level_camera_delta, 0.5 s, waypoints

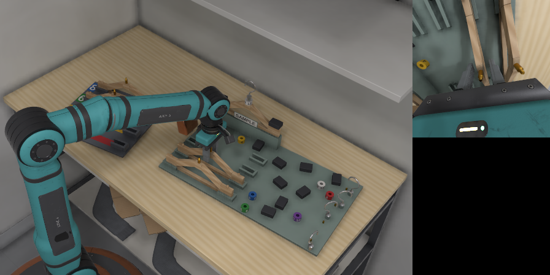R 49 1297 1262, 0 100 0, -58 0 -82, 34. Camera 1376, 2 69 72, 100 -3 0

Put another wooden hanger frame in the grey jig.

R500493500500500500466
